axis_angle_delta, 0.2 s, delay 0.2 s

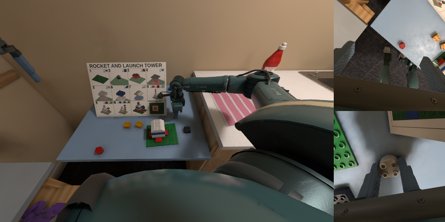R 460 -305 820, 0 1 -100, 91 -41 -1, 30. L 559 208 1140, 0 1 -100, 0 -100 -1, 110. Base. Head -30 46. Camera 99 -40 1309, 60 -35 -72, -50 -87 0

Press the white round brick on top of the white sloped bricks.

right position: -0.2 0.5 4.6; rotation: -0.05 -0.87 -0.49 0.1; gripper: 2.0
left position: 0.0 0.0 0.0
base: 0.0 0.0 0.0
